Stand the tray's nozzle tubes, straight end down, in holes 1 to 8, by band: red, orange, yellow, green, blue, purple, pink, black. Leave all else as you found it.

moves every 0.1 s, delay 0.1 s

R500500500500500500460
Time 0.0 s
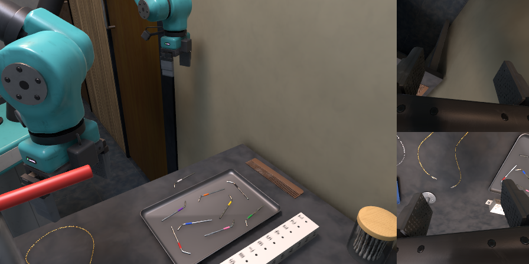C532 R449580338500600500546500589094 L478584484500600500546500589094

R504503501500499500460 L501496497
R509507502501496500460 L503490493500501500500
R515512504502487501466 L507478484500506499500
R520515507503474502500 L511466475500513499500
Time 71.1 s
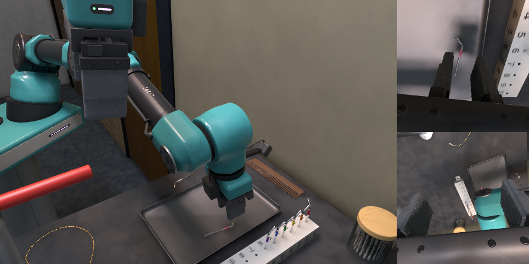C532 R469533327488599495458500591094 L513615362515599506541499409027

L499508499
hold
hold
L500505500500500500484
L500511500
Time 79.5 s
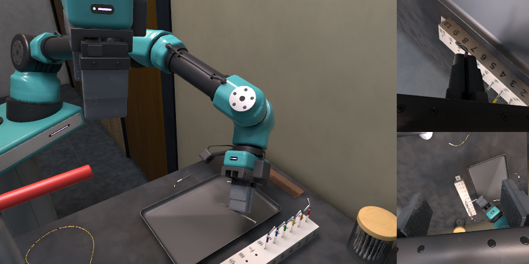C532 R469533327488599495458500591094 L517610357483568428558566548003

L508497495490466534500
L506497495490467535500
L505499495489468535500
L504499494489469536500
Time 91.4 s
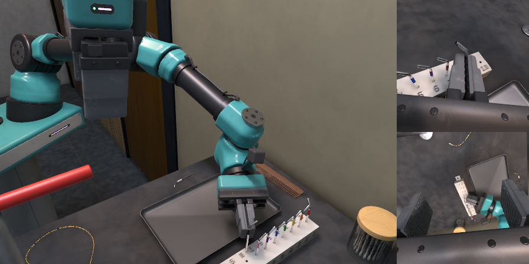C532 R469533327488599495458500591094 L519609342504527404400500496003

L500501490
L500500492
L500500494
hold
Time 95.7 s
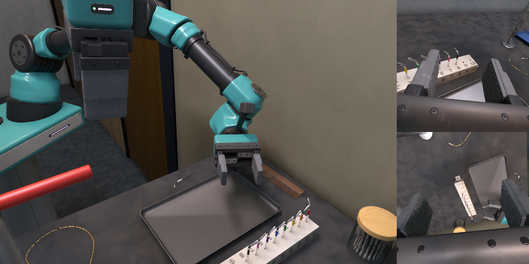C532 R469533327488599495458500591094 L517594364504506400400500496064

hold
L500500500
hold
hold
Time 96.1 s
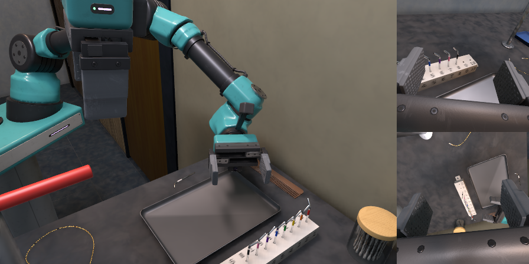C532 R469533327488599495458500591094 L517595365504506400400500496094

hold
hold
hold
hold
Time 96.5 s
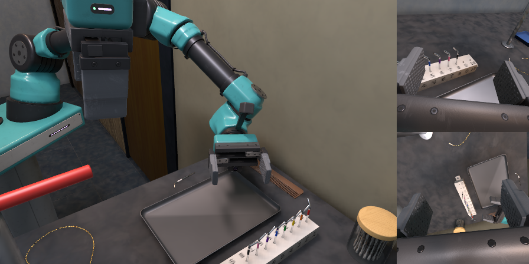C532 R469533327488599495458500591094 L517594365504506400400500496094

hold
hold
hold
hold
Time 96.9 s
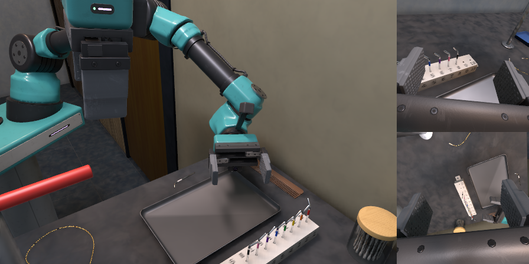C532 R469533327488599495458500591094 L517594365504506400400500496094

done
